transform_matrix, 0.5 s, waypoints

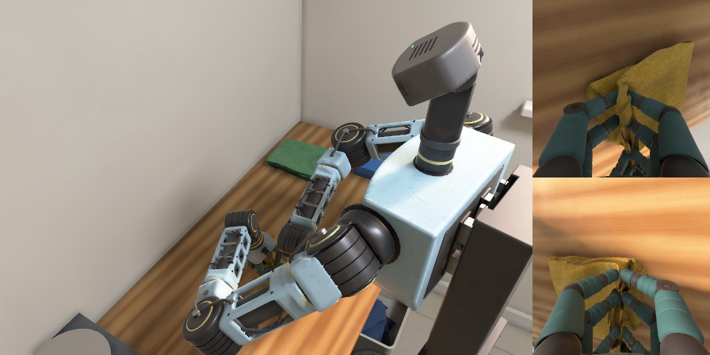R 272 85 61, 5 -23 -97, -20 95 -24, 0, tips 18 -10 128, 19 6 127, -19 8 128, -19 -8 128. L 390 101 54, -7 -34 -94, -4 -94 34, 1, tips 19 11 128, 19 -6 128, -19 -7 128, -19 8 128. Base. Camera -160 620 987, 56 -53 -63, -71 -70 -4
right matrix: -0.978 -0.201 0.048 0.272 -0.207 0.950 -0.235 0.085 0.002 -0.240 -0.971 0.061; gripper: 0.000; thumb: 0.018 -0.010 0.128; index: 0.019 0.006 0.127; middle: -0.019 0.008 0.128; ring: -0.019 -0.008 0.128
left matrix: 0.997 -0.039 -0.065 0.390 -0.059 -0.938 -0.341 0.101 -0.048 0.343 -0.938 0.054; gripper: 0.001; thumb: 0.019 0.011 0.128; index: 0.019 -0.006 0.128; middle: -0.019 -0.007 0.128; ring: -0.019 0.008 0.128
base: 0.000 0.000 0.000

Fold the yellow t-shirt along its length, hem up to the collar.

right matrix: -0.978 -0.202 0.048 0.265 -0.207 0.948 -0.242 0.113 0.003 -0.246 -0.969 0.037; thumb: 0.018 0.014 0.113; index: 0.019 -0.027 0.101; middle: -0.019 -0.028 0.100; ring: -0.019 0.028 0.100
left matrix: 0.998 -0.056 -0.036 0.383 -0.066 -0.927 -0.369 0.128 -0.013 0.371 -0.929 0.037; gripper: 0.000; thumb: 0.019 -0.015 0.113; index: 0.019 0.028 0.100; middle: -0.019 0.028 0.100; ring: -0.019 -0.028 0.100
